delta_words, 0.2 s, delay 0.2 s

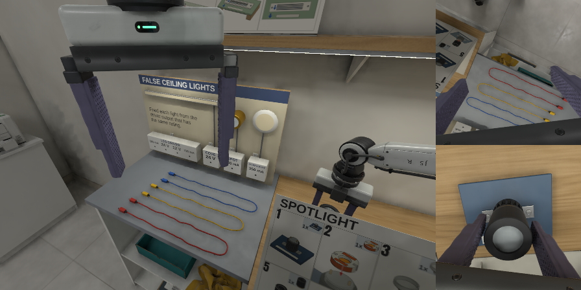R 339 512 383, 0 100 0, 79 0 -62, 68. L -62 150 206, 0 100 0, -99 0 -16, 128. Base. Camera 595, 0 52 85, 100 0 0

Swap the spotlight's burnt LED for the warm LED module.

R left 1 up 1 away 1 cw 47 L right 0 B500500500
